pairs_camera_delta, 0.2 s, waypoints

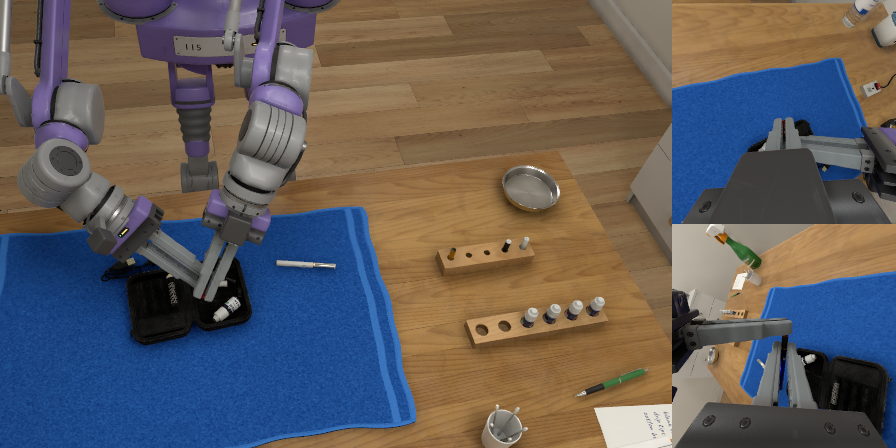R -191 76 935, 70 59 41, -71 65 28, 8. L -179 90 906, -41 84 35, -90 -33 -28, 4. Camera 946, 8 -61 -79

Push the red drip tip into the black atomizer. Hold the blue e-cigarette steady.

R: position x=+0 y=+1 z=-2 rotation rx=-0.2 ry=+0.3 rz=+0.1 grip=-4 | L: position x=-1 y=-4 z=+5 rotation rx=+0.4 ry=+0.2 rz=+0.2 grip=-4
